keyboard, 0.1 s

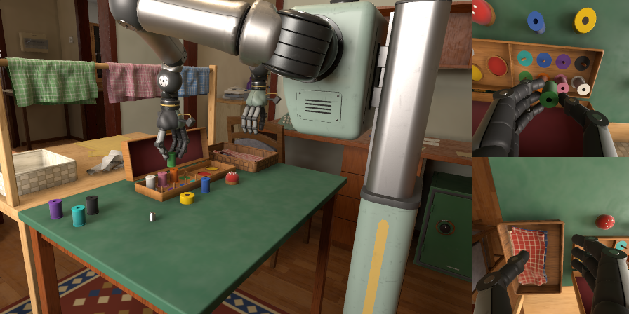R 88 218 1206, 0 100 -1, -52 -1 -85, 69, tips 0 -44 145, 23 43 146, 0 43 147, -23 43 146. L -201 276 994, 0 100 3, -59 2 -81, 25, tips 0 20 145, 23 -18 146, 0 -22 147, -23 -17 147. Base. Camera 389, 1 27 96, 100 -4 0

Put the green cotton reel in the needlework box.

L> d9 f2 w16 x15
